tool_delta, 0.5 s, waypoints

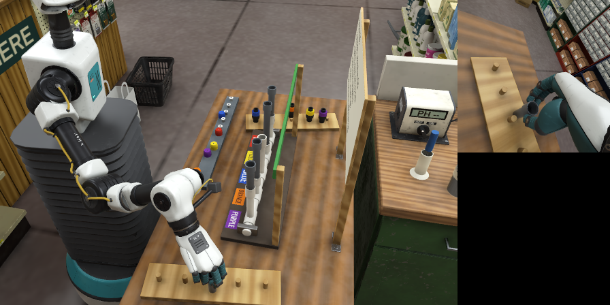R -70 820 512, 0 100 0, 60 0 -80, 20, tips 15 28 125, 24 63 125, 7 62 126, -10 40 64, -21 39 58. Base. Camera 906, -2 65 76, 100 3 0

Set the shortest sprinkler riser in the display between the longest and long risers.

R517492437500500500485t501511497i499496499m500493497r500500496l501501496 B500500500
